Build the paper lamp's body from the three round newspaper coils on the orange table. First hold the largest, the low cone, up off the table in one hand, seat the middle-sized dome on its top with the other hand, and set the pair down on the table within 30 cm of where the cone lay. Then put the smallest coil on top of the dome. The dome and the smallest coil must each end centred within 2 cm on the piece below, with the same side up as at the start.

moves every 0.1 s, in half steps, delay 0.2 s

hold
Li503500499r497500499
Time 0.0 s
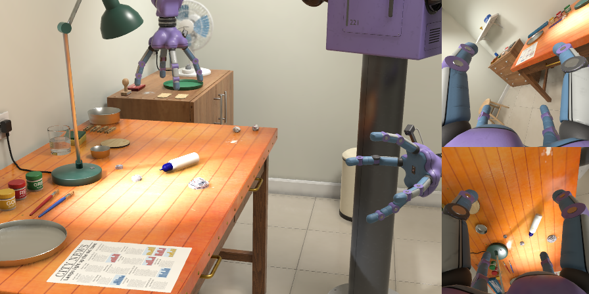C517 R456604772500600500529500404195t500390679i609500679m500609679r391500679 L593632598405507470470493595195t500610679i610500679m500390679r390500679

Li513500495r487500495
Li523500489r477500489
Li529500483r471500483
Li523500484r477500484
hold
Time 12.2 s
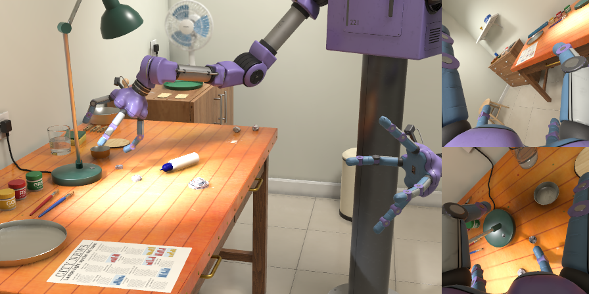C517 R406642735438579501579562498140t500420679i644500659m500580679r356500659 L593632598405507470470493595195t500610679i646500657m500390679r354500657

R498502500
R487516495
R477530491
R472540488
R474544489
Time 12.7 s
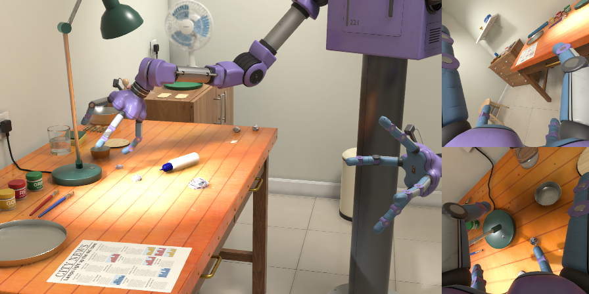C517 R404644734438579501579562498140t500420679i644500659m500580679r356500659 L593632598405507470470493595195t500610679i646500657m500390679r354500657

R483536493500498500500
R496524497
R512510502
R524504505
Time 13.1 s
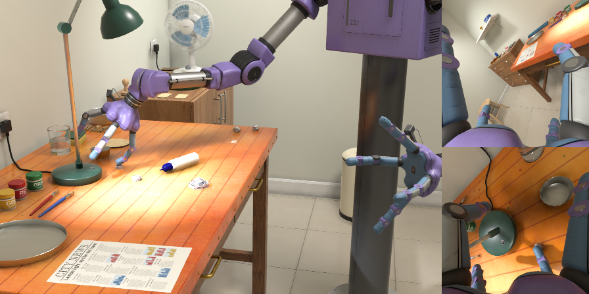C517 R400652732439579501579561499140t500420679i644500659m500580679r356500659 L593632598405507470470493595195t500610679i646500657m500390679r354500657

R535502507
R541502508
R538502505500498500500
R529500506m500502500
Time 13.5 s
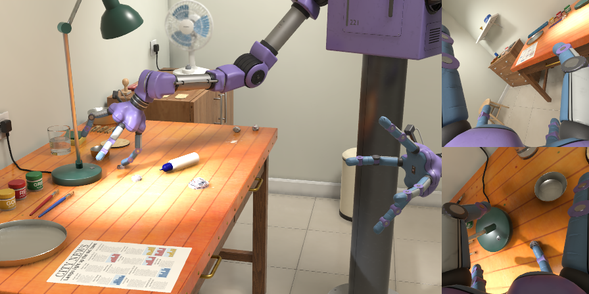C517 R406653733438579501579562499139t500420679i644500659m500578679r356500659 L593632598405507470470493595195t500610679i646500657m500390679r354500657

R516490503
R507478504
R511464504
R523458509
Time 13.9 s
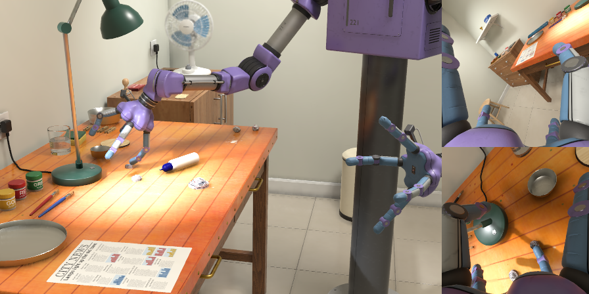C517 R411652734438579500579562500140t500420679i644500659m500580679r356500659 L593632598405507470470493595195t500610679i646500657m500390679r354500657

R524460511
R522470511
R513482507
hold
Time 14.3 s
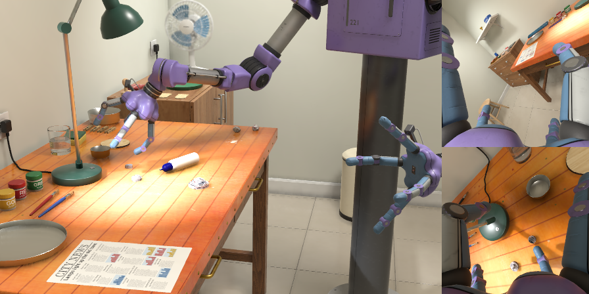C517 R415643736438579500579562500140t500420679i644500659m500580679r356500659 L593632598405507470470493595195t500610679i646500657m500390679r354500657

hold
hold
R512498492496502497500t500506500i502500498m500495500r498500498 L486498507500502502500t500494500m500506500
R524496482491504494500t500512500m500488500 L473494515499504506500t500488500m500512500
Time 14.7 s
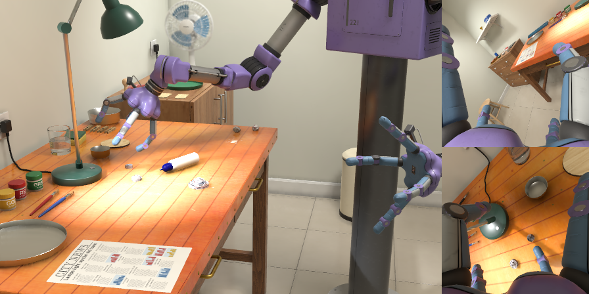C517 R417642736438579500579562500140t500420679i644500659m500580679r356500659 L593632598405507470470493595195t500610679i646500657m500390679r354500657

R536496475485506491500 L459490522498508510500t500488500m500512500
R543494470484508489500t500510500m500488500 L449488529498510510500t500491500m500511500
R547492467482508486500t500511500m500488500 L443488531496510511500t500494500m500511500
R550492463480508486500t500511500m500488500 L438486533495512513500t500495500m500511500
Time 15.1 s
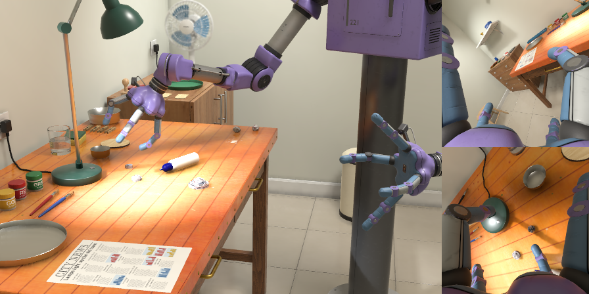C517 R423641732442581496581558492119t500431679i643500660m500570679r357500660 L586630602403502474474492596175t500597679i646500657m500402679r354500657

R552492464481508484500t500512500m500488500 L436486534497512514500t500495500m500511500
R552492464481508484500t500513500m500488500 L436486536498512512500t500493500m500511500
R552492464481508484500t500504499m500496499 L438486536498512512500t500493500m500511500
R554496464483510484500t500512496i500500499m500483495r500500499 L438486535498512512500t500492500m500512500
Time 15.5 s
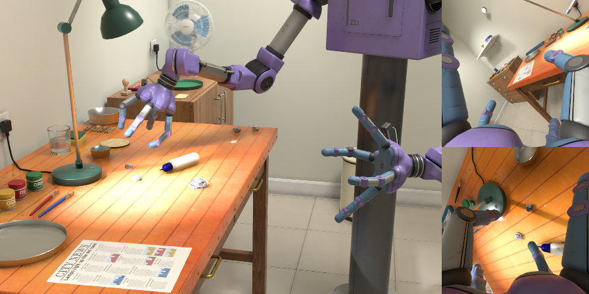C517 R434639724450586488586547479091t500445679i643500660m500556679r357500660 L573627610402492482482493598155t500590679i646500657m500416679r354500657

R555498460485512485500t500504499i502500498m500495499r498500498 L438486535496512511500t500492500m500512500
R555500458487512483500t500513497i500500499m500483496r500500499 L436486534495512513500t500492500m500512500
R555506458492514480500t500498502i505500495m500503502r495500495 L436486534497512514500t500492500m500512500
R555510460496516481500t500504499i503500497m500492498r497500497 L436486534498514512500t500492500m500512500
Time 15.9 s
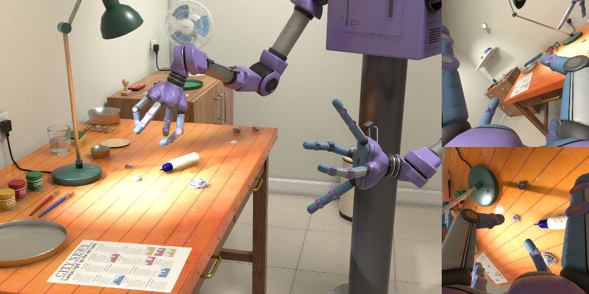C517 R446639716458589481588534467069t500455677i641500662m500544677r359500662 L559624618402482491491494599131t500580679i646500657m500430679r354500657

R553514462500516480500t500494502i509500492m500508503r495500496 L438486535498514512500t500492500m500512500
R550516463502516480500 L438486535496512511500t500489500m500512500
R546518464504516480500i505500496 L436486536496512511500t500489500m500511500
R545520466508516481500i502500498m500503501r496500496 L436486534496512511500t500488500m500506500
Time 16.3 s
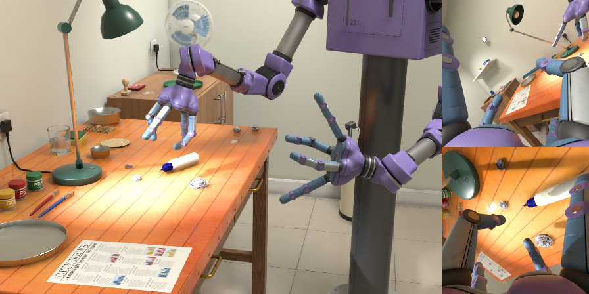C517 R458641707469594483587521456066t500456678i642500661m500542677r359500662 L545620625404472500501496600107t500570679i646500657m500444679r354500657

R544522466508514481500 L436486534498512512500t500487500m500504500
R544520466508514481500 L436486534498512512500t500487500m500502500
R543520468508516481500r496500496 L436486534496512511500t500497499m500506499
R544520466508516481500r497500497 L436486534496512511500t500491497i497500503m500516495r503500503
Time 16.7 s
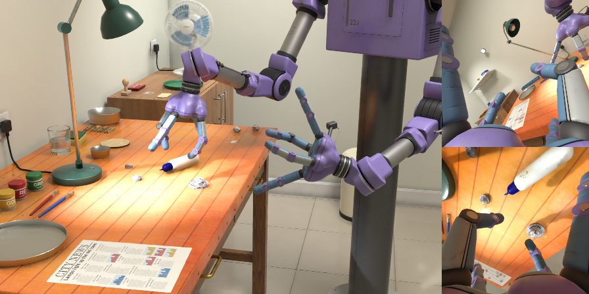C517 R468646700481598490584511446074t500453679i646500658m500547679r358500661 L531617633407463509510499600083t500554679i646500657m500452679r354500657

R543520468507516483500 L440488533496512511500t500495499i499500500m500505499r501500500
R541518469505514483500 L445488530498510512500t500490498i497500503m500509497r503500503
R534516474505512485500r497500497 L455490524498508508500t500501502i502500498m500491503r498500498
R524512480504510489500 L465492520497506505500
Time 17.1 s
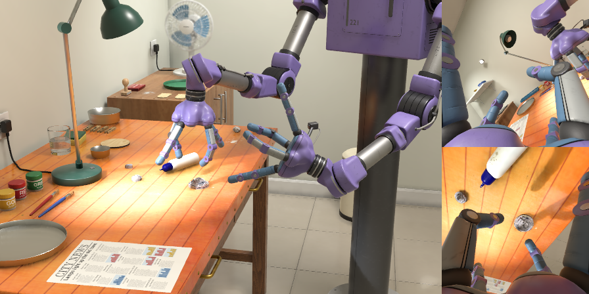C517 R478650693493600498577504437074t500453679i646500657m500547679r359500662 L518614641413455518518504598064t500545678i644500659m500462677r356500659

R516506489r497500497 L482496511498504502500i501500499r499500499
R507502497500502498500r497500497 L495500503500502500500t500501500i503500497r497500497
Rr497500497
R498500500r497500497 Li503500497m500499500r497500497
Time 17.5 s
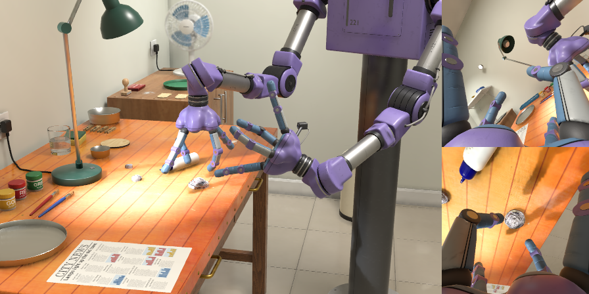C517 R483652690499600500574500433074t500453679i646500657m500547679r361500663 L512612645415452522522506597073t500547679i644500660m500454679r356500660

R498504500 L500500498i503500497
R498520500r495500496
R498540502
R500556502
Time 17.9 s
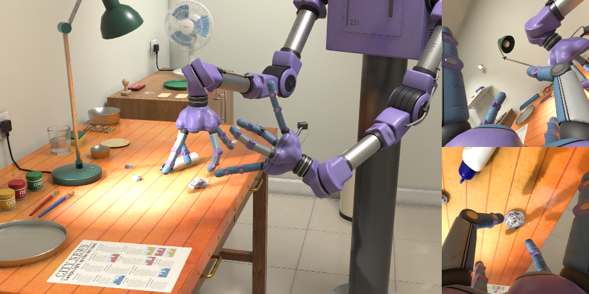C517 R483653690500600500574500432074t500453679i646500657m500547679r363500665 L512612644415452522522505597074t500547679i644500660m500453679r356500660

R500560500r495500496
R500550500r496500496
R500534500
R500516500r496500496
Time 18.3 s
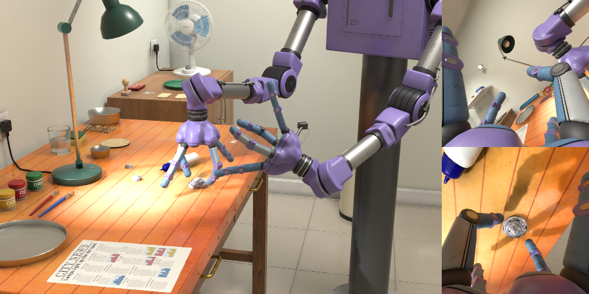C517 R483664690500600500574500432074t500453679i646500657m500547679r357500661 L512612644415452521522505597074t500547679i644500660m500453679r356500660

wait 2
Rt500504500m499496500r496500496
R500502502
Rt500504500
R500502500t500504500m500496500
